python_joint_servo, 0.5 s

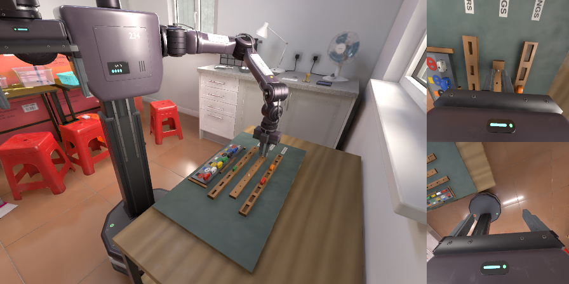R joints -9 138 37 124 -74 49 151, 373 -239 420, 0 0 -100, 0 -100 0, 110. L joints 86 67 -116 86 -61 1 34, 448 432 50, 0 0 -100, 97 26 0, 14. Torso joints 731. Base. Camera 841 -242 536, -64 58 -50, 66 75 3
right.servo_j([-0.166, 2.405, 0.644, 2.157, -1.287, 0.856, 2.643])
right.gripper.move(0.110)
left.servo_j([1.507, 1.168, -2.023, 1.499, -1.058, 0.012, 0.602])
left.gripper.move(0.014)
torso.move(0.731)
base.move(0.000, 0.000, 0.000)

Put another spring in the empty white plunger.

right.servo_j([-0.167, 2.406, 0.644, 2.156, -1.287, 0.856, 2.643])
left.servo_j([1.484, 1.156, -2.025, 1.483, -1.033, 0.011, 0.599])
left.gripper.move(0.010)
